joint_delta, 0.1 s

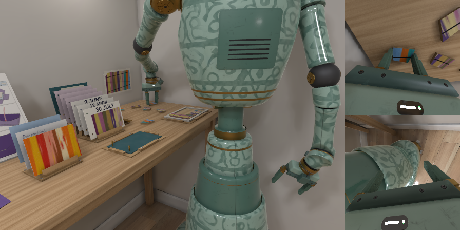R joints -27 7 2 35 137 -36 79, -11 -253 568, 38 31 -87, -15 -91 -39, 110. L joints 57 27 -71 36 91 -77 -117, 538 349 817, -1 0 -100, -53 85 1, 50. Torso joints 438. Base. Camera -863 228 1139, 96 0 -28, -1 -100 -2

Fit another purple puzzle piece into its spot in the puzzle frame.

R500500500501500500500500 L500504500508500496505494 B500500500
